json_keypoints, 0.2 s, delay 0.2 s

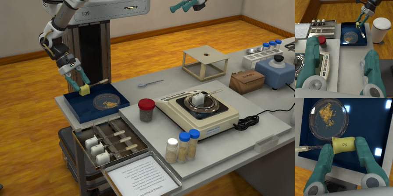R 320 -209 77, 52 34 -78, 37 -92 -15, 33. L 397 155 335, 5 -92 -38, -95 7 -30, 72. Camera 1298 -547 657, -71 46 -53, 52 85 3
{"right": {"points": [257.7, -248.8, 171.6, 310.6, -184.4, 81.4, 329.8, -232.7, 73.5]}, "left": {"points": [390.6, 265.7, 380.2, 352.9, 158.1, 320.9, 440.3, 151.4, 348.9]}}

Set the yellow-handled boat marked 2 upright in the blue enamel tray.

{"right": {"points": [256.9, -250.4, 163.1, 310.8, -188.6, 72.4, 327.8, -231.5, 65.4]}, "left": {"points": [390.4, 265.6, 380.4, 352.8, 158.0, 321.0, 440.2, 151.3, 349.1]}}
